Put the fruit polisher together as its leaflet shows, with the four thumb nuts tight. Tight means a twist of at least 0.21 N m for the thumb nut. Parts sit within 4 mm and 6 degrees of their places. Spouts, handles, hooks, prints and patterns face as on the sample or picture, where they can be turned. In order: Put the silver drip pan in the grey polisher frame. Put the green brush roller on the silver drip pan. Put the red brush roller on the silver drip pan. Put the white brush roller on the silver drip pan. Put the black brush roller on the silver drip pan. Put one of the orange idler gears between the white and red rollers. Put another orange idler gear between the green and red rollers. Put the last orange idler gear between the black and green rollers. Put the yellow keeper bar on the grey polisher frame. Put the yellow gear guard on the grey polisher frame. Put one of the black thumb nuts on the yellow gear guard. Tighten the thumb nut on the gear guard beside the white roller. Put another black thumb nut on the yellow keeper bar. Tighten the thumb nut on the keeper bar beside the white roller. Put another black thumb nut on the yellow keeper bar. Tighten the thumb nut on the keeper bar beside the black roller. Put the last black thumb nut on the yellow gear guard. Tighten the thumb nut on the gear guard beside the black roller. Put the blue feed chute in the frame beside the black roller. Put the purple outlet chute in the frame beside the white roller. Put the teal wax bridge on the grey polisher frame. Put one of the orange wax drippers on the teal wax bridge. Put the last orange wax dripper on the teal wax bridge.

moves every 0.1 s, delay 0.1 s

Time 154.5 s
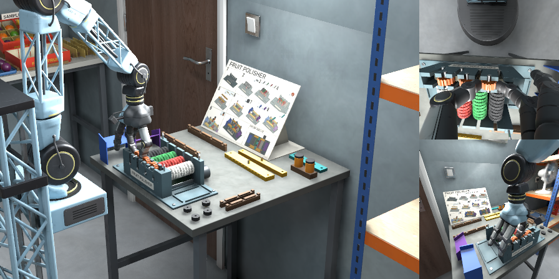C524 R438747795502600496440505580027t500473675i530595676m500523677r470608670e381599735

R499476501t500498501
R499474501t500502500i500505497m500502501r500503498
R499479501i500516491m500499500r500508494
R500488501i500517491m500498500r500511492
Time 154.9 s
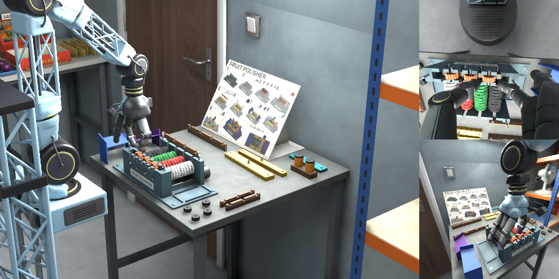C524 R438739796503600496440505580036t500469676i530596676m500528678r470608670e375599731

Rt500502500i500521487r500510492
R500499500i500515489r500506495
Ri500510492r500505496
Ri500505495r500505496
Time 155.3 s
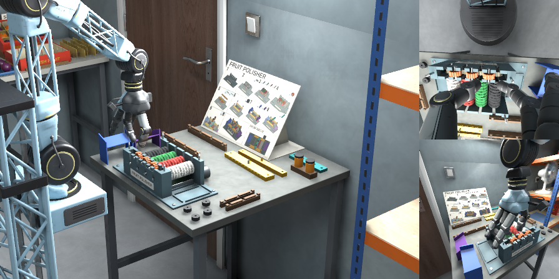C524 R438736796503600496440505580032t500471676i530619662m500527678r470616664e373599729

Rr500509492
Rt500491504i500497503m500509503r500502498
Rt500471507i500486511m500530506r500489508
Rt500450504i500474517m500544504r500483512
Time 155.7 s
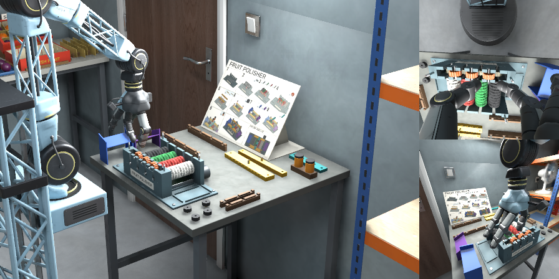C524 R438735796503600495440505580035t500470677i530623658m500528679r470620661e373599729

Rt500446497i500472516m500551498r500477513
Rt500462494i500480510m500537494r500487506
Rr500495501
Rt500488496m500508497
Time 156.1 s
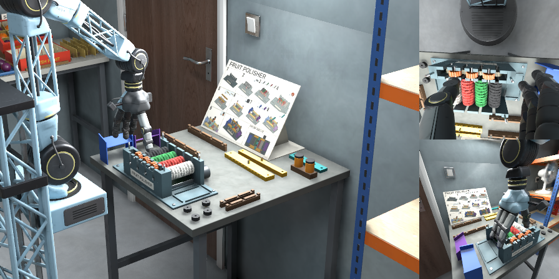C524 R438736796503600495440505580142t500417680i530594676m500582681r470592679e373599729

Rt500493497
R501499500500501500500t500499498i500497500m500499499r500497499
R502493500500503500500t500505500i500494501m500495500r500492501
R505488501500506500500t500508500i500492500m500492500r500489501
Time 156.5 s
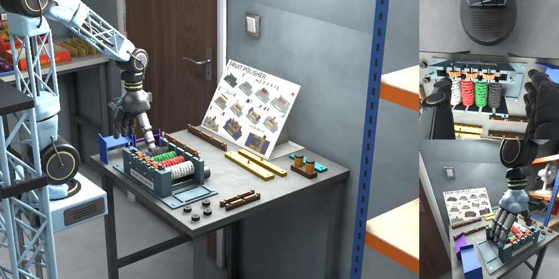C524 R438735796503600495440505580152t500408676i530590678m500589678r470592677e373599729

R514488502500510500500t500510500i500491500m500490500r500490500
R526494504500514500500t500510500i500490500m500490500r500490500
R541503507500517501500t500509500i500490500m500490500r500490500
R551510509501519500500t500507500i500489500m500490500r500489500
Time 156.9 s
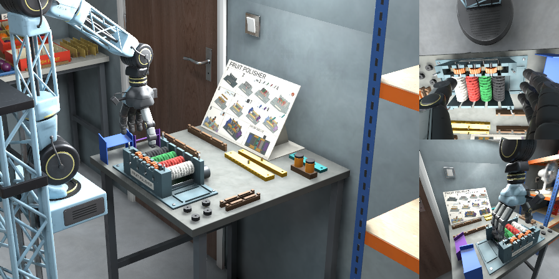C524 R443731797502600495451505587135t500419677i530578679m500577678r470578678e375599731

R560515510501521500500t500506500i500489500m500489500r500489500
R563517510501522499500t500506499i500489500m500489500r500489500
R565517511501522499500t500507499i500489500m500489500r500489500
R565517511501522499500t500508499i500489500m500489500r500489500
